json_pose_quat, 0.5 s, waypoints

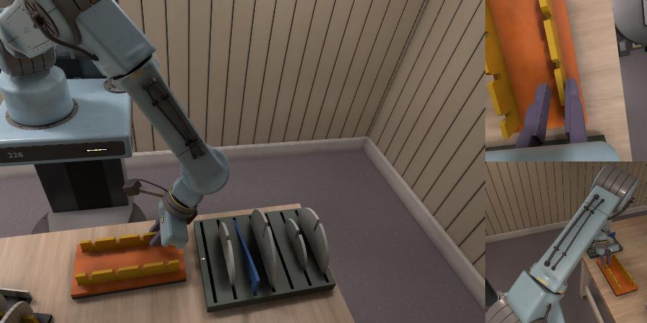R 448 263 47, 0 -51 -86, -100 0 0, 18. Camera 896 280 641, -71 24 -66, 23 97 10
{"arm": {"position": [0.448, 0.263, 0.047], "rotation": [0.188, 0.682, -0.683, 0.185], "gripper": 0.018}}

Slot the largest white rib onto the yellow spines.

{"arm": {"position": [0.450, 0.282, 0.090], "rotation": [0.168, 0.744, -0.615, 0.202]}}
